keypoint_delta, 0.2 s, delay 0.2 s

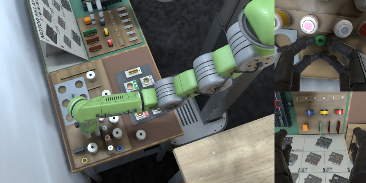R -177 1053 805, 0 100 0, 33 0 -94, 126, tips 18 -74 147, 18 74 147, -18 74 147, -18 -74 147. L -182 1238 330, 0 100 0, 41 0 -91, 18, tips 19 17 147, 18 -17 146, -18 -8 144, -18 8 144. Base. Camera 1261, 1 93 37, 100 -1 0

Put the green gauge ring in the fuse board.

R500500500 L501475500493501514505501487t500492497i500508497m500501500r500499500 B500500500
